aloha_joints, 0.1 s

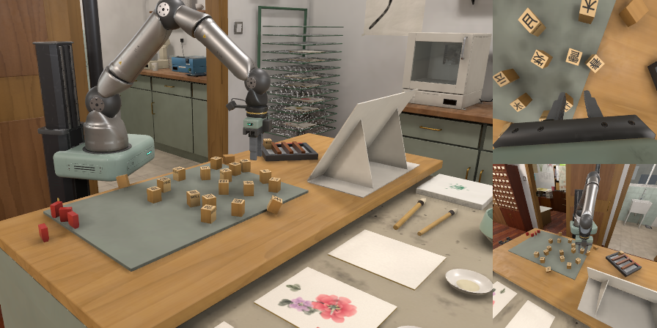R joints -8 36 -20 95 15 53 -10, 584 -64 85, 0 1 -100, 14 99 1, 35. Torso joints 511. Base. Camera 835 -1341 468, -21 93 -30, 98 22 1
[-0.134, 0.622, -0.352, 1.653, 0.263, 0.917, -0.176, 0.32, 0.511, 0.000, 0.000, 0.000]

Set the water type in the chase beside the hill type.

[0.003, 0.644, -0.306, 1.601, 0.225, 0.930, -0.436, 0.32, 0.511, 0.000, 0.000, 0.000]
